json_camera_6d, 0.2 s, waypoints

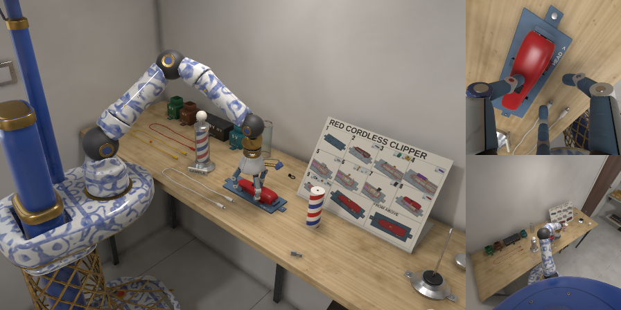R 65 122 1392, 2 84 54, -69 40 -60, 70, tips 0 -43 144, 37 22 146, -37 21 146. Base. Camera 872, 1 -86 -52
{"arm": {"position": [0.065, 0.122, 1.392], "rotation": [0.719, 0.366, -0.591, -0.695, 0.399, -0.598], "gripper": 0.070, "thumb": [0.000, -0.043, 0.144], "index": [0.037, 0.022, 0.146], "middle": [-0.037, 0.021, 0.146]}, "base": [0.000, 0.000, 0.000]}

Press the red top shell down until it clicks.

{"arm": {"position": [0.064, 0.125, 1.394], "rotation": [0.718, 0.374, -0.588, -0.696, 0.362, -0.620], "gripper": 0.057, "thumb": [0.000, -0.035, 0.137], "index": [0.031, 0.017, 0.136], "middle": [-0.031, 0.017, 0.136]}, "base": [0.000, 0.000, 0.000]}
